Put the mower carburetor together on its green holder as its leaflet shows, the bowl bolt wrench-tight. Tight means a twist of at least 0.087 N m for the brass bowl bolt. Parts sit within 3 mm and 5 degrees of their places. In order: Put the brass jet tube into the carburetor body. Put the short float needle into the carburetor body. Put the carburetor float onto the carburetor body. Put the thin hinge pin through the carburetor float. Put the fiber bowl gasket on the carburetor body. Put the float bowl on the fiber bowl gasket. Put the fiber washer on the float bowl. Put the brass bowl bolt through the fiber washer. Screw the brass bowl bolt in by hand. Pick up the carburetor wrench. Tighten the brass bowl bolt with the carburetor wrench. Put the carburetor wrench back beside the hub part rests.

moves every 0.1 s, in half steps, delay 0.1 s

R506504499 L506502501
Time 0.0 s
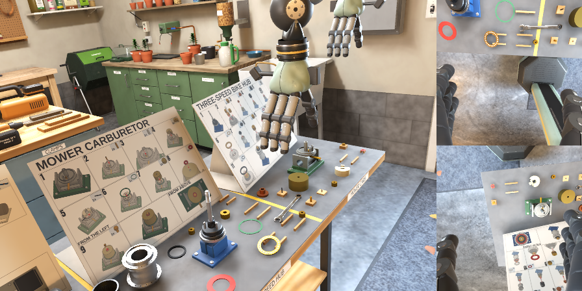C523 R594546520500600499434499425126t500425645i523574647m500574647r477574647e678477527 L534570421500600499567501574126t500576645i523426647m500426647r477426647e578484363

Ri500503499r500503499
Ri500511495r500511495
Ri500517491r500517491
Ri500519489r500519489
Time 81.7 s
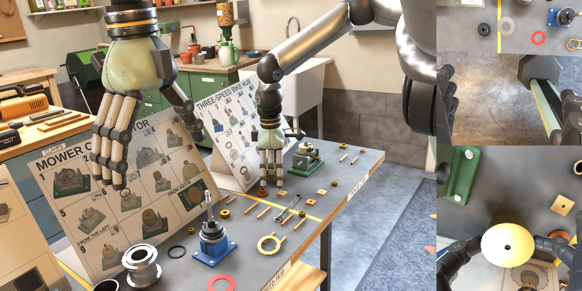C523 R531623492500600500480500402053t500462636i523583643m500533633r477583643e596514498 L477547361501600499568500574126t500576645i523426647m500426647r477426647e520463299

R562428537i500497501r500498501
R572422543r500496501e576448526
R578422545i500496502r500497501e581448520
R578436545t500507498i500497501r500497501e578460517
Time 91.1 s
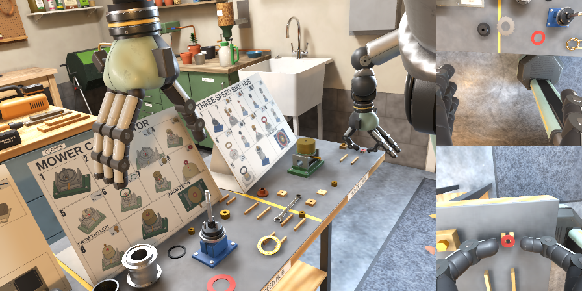C523 R610634528503600498577496436023t500479629i523603629m500520631r477603629e668526509 L477547361501600499568500574126t500576645i523426647m500426647r477426647e520463299

Rm500495500
Rt500504500m500495500
Rm500497500
Rt500499500m500499500
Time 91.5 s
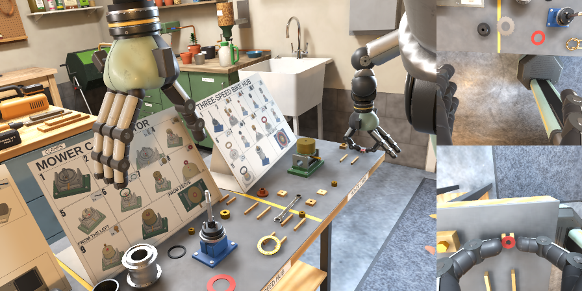C523 R610635528503600498577496436013t500484629i523603629m500514631r477603629e668527509 L477547361501600499568500574126t500576645i523426647m500426647r477426647e520463299

Rt500500499i500497502m500496498r500498501
Rt500501498i500494505m500495497r500495505
Rt500503498i500494505m500494497r500494505
Rt500503499i500494505m500496499r500494505
R500498498i500494505r500494505
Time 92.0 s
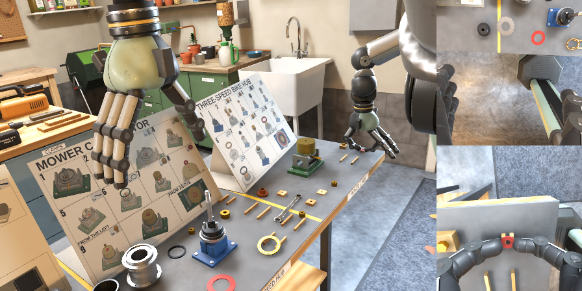C523 R610635528503600498577496436009t500484628i523597633m500511629r477598633e668527509 L477547361501600499568500574126t500576645i523426647m500426647r477426647e520463299

Ri500493505m500496499r500493505
Rt500503499i500493504r500494504
R500498498i500493504r500497502
R500496498i500494504r500497502
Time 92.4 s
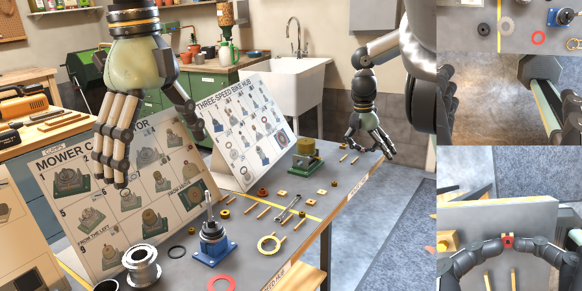C523 R610634528503600498577496436009t500485628i523589639m500511630r477590639e668527509 L478547361501600499568500574126t500576645i523426647m500426647r477426647e520463299

R500494498t500502500i500497502
R501494498t500501500i500500501m500497499r500499500
R501492498i500503498r500502499
R500490498i500505496m500498499r500503498
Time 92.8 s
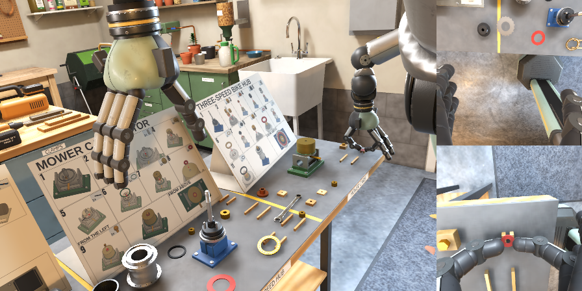C523 R610634528503600498577496436008t500485629i523586641m500511631r477588640e669526509 L477547361501600499568500574126t500576645i523426647m500426647r477426647e520463299

R501488498t500500499i500506495m500499499r500504497
R501488498i500508495r500506496
R501490498i500507496m500500499
Ri500505497m500501500r500505496
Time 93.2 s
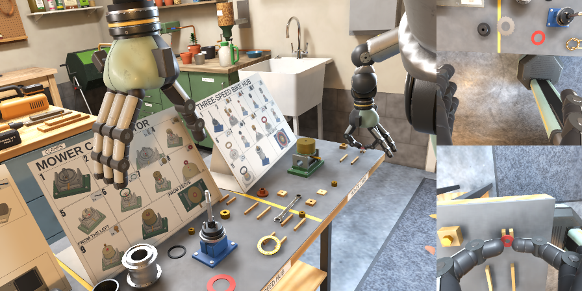C523 R610632528503600498577496436008t500485628i523594636m500510630r477594636e669526508 L477547361501600499568500574126t500576645i523426647m500426647r477426647e520463299

Ri500503498r500503497
Ri500504497m500500501
Ri500502498m500499500r500501499
R497494497t500501500i500501499r500499501
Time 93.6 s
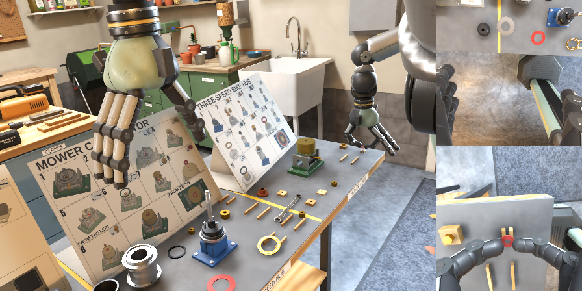C523 R610631528503600498577496436009t500485628i523599632m500511630r477598633e669526508 L477547361501600499568500574126t500576645i523426647m500426647r477426647e520463299

R488484494i500499501m500498499r500498502
R473476490i500497502
R457468481502500501500i500499501m500499500
R439460475r500501499
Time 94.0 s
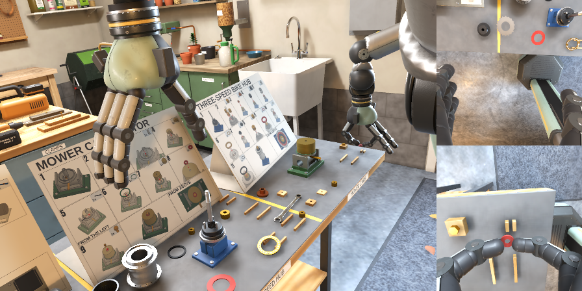C523 R606628527503600498577497436008t500485628i523597634m500511630r477596634e666524509 L478547361501600499568501574126t500576645i523426647m500426647r477426647e520463299

R421452467r500502498
R407448462i500502498e423470514
R403448461502500501500r500502498e416468509
R398448460i500502498r500502498e406460503
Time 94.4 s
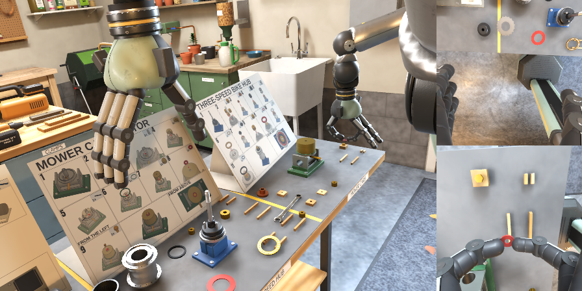C523 R587617520502600499577498436008t500485628i523598633m500511631r477598633e651518512 L477547361500600499568501574126t500576645i523426647m500426647r477426647e519463299

R398452460e405456497
R407460464500500502500r500502499e410468492
R423472469i500504497e424482491
R441486475502500501500
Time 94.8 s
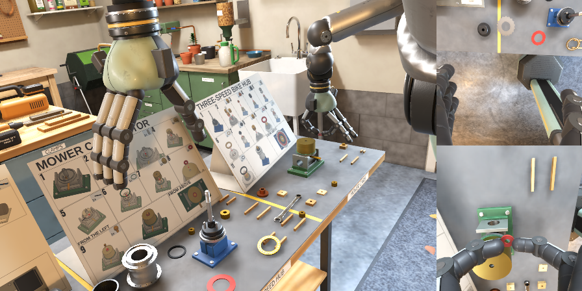C523 R566608512501600500577499436008t500485628i523598634m500511631r477601631e632511510 L477547361501600499568500574126t500576645i523426647m500426647r477426647e520463299

R459502483
R479508490r500501499
R495504495r500501499
R502500500
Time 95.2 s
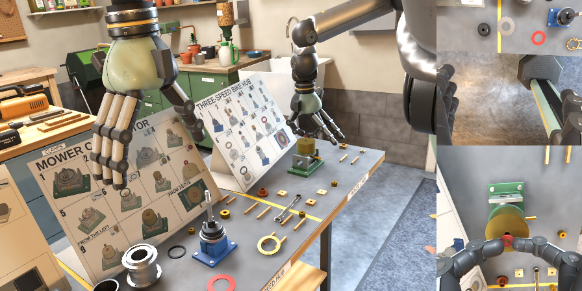C523 R558608508501600501577500436008t500485628i523601631m500511631r477601631e626511509 L477547361501600499568500574126t500576645i523426647m500426647r477426647e520463299

hold
hold
hold
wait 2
R504500501
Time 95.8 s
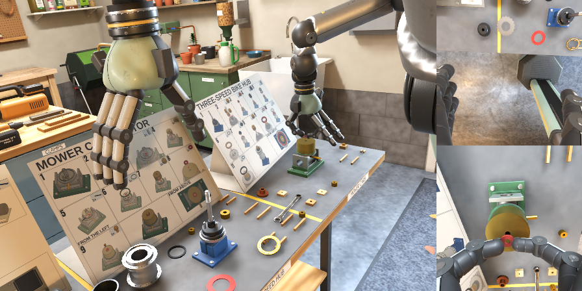C523 R558608508501600501577500436008t500485628i523601630m500511631r477600632e626512510 L477547361501600499568500574126t500576645i523426647m500426647r477426647e520463299

hold
hold
hold
hold
R502502500
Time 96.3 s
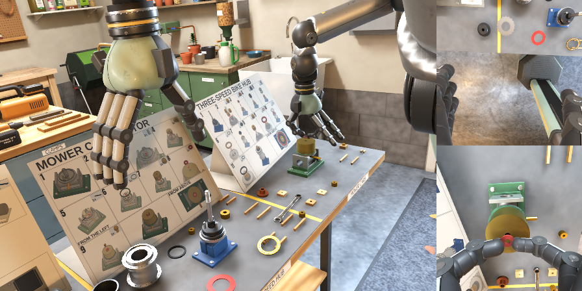C523 R558609509501600501577500436008t500485628i523601630m500511631r477600632e626512510 L477547361501600499568500574126t500576645i523426647m500426647r477426647e520463299

R502506500
R504508499
R504506499
R502506500
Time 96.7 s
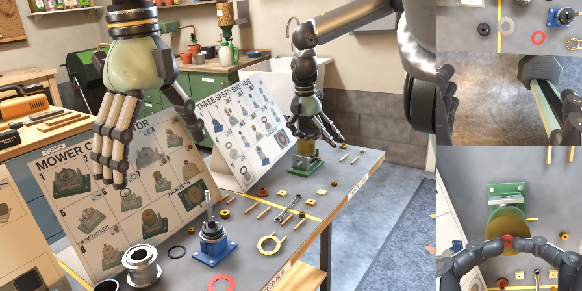C523 R558610509501600501577500436008t500485628i523601630m500511631r477600632e626513510 L477547361501600499568500574126t500576645i523426647m500426647r477426647e520463299

R502506500
hold
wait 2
Rr500501499
Rm500499500r500501500
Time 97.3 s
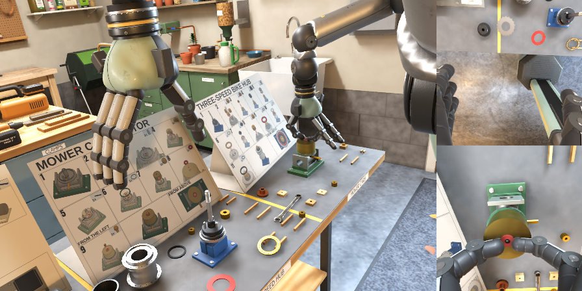C523 R558611509501600501577500436008t500485628i523601630m500511631r477600632e626513510 L477547361501600499568500574126t500576645i523426647m500426647r477426647e520463299

Rt500499500m500501500
hold
Rt500498500m500502500r500500501
Rt500497500m500503500r500501500
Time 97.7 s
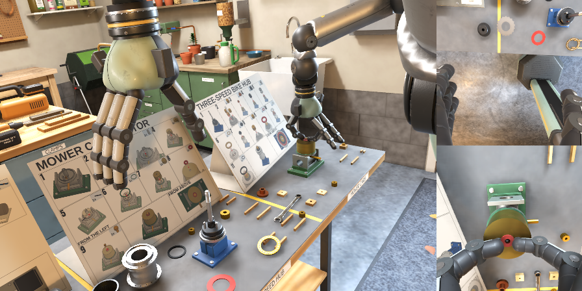C523 R558611509501600501577500436010t500484628i523601630m500512631r477600631e626513510 L477547361501600499568500574126t500576645i523426647m500426647r477426647e520463299

Rt500494500i500501499m500507500r500501499
Rt500494501m500508500r500502498
hold
Rt500498500
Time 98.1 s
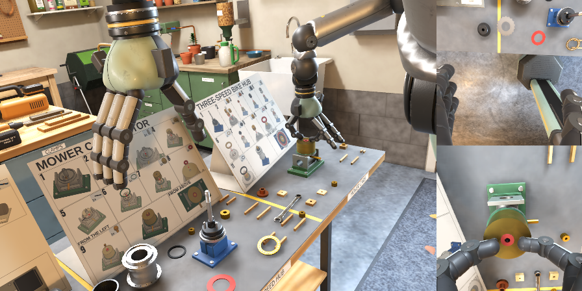C523 R558611509501600501577500436023t500479629i523602630m500519631r477602630e626513510 L477547361501600499568500574126t500576645i523426647m500426647r477426647e520463299

Rt500499500
hold
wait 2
R502486500t500504500m500496500
R504476501t500503500i500499501m500497499r500499501
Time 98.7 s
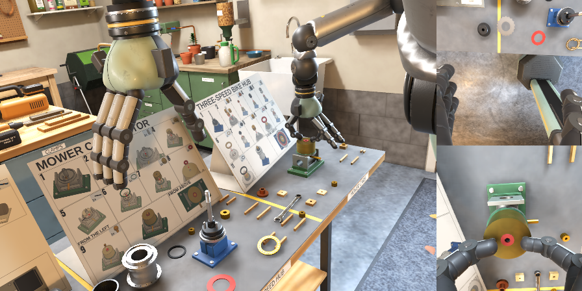C523 R558610509501600501577500436024t500478629i523602630m500520631r477602629e626513510 L477547361501600499568500574126t500576645i523426647m500426647r477426647e520463299

R522478515500490500500t500502500i500500499m500499500r500501500
R542488531498480499500m500499500
R562506545498476499500t500501499i500499501m500496498r500498501
R575522557498474499500t500501500i500501499m500499500r500499500
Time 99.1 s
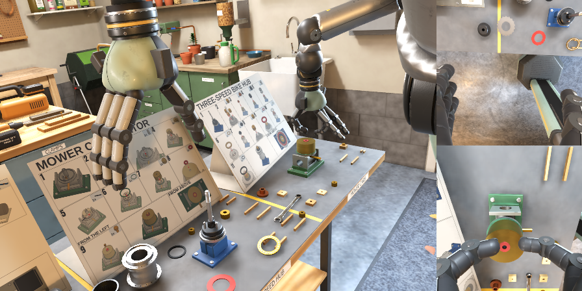C523 R566608515501600500584499446019t500480629i523602629m500517630r477601630e634512511 L477547360501600499568500574126t500576645i523426647m500426647r477426647e520463299

R582534563498474499500m500499500r500501499e557512505
R585540566498474499500t500502499i500497503m500497499r500502498e550512503
R582540563500474498500t500501500i500501500m500499500r500504496
R579540558499476496500m500501501
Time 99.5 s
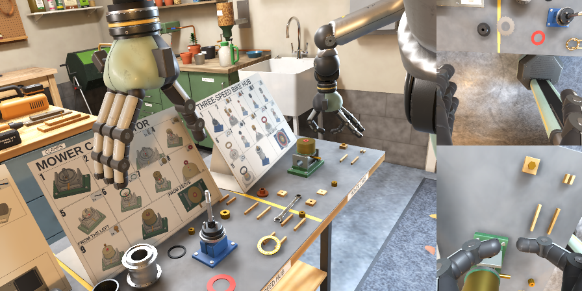C523 R584617530503600499593497464015t500482628i523601630m500514629r477598633e646515512 L477547361501600499568500574126t500576645i523426647m500426647r477426647e520463299

R567538548499478496500r500503498
R552532539500480498500
R537524526500484500500r500504496e515522501
R526518516502488500500e513524501
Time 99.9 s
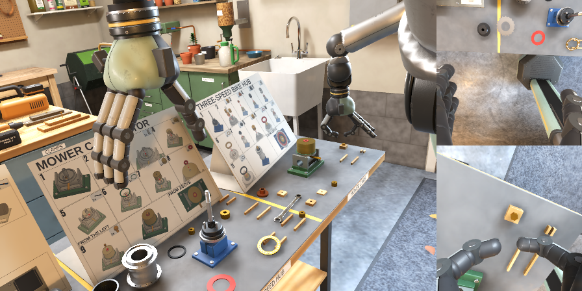C523 R596624539504600498598495479017t500482629i523603629m500516631r477600631e652519512 L477547361501600499568500574126t500576645i523426647m500426647r477426647e520463299

R514510507502492500500e498512500
R504502501e496500501
Re496504501
hold
